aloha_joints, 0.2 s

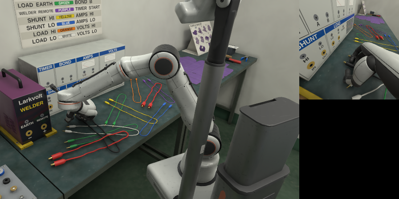R joints -55 26 99 -73 74 136, 565 397 16, 43 22 -87, 44 -90 -1, 17, tips 24 40 155, 25 94 156, 9 62 106, -14 57 94, -31 56 85. Torso joints 370. Base. Camera -486 591 717, 75 -44 -49, -47 -88 8
[-0.955, 0.460, 1.720, -1.278, 1.300, 2.378, 0.12, 0.024, 0.040, 0.155, 0.025, 0.094, 0.156, 0.009, 0.062, 0.106, -0.014, 0.057, 0.094, -0.031, 0.056, 0.085, 0.370, 0.000, 0.000, 0.000]

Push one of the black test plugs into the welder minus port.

[-0.952, 0.469, 1.728, -1.276, 1.283, 2.394, 0.12, 0.024, 0.040, 0.155, 0.024, 0.094, 0.156, 0.009, 0.062, 0.105, -0.015, 0.057, 0.094, -0.030, 0.056, 0.085, 0.369, 0.000, 0.000, 0.000]
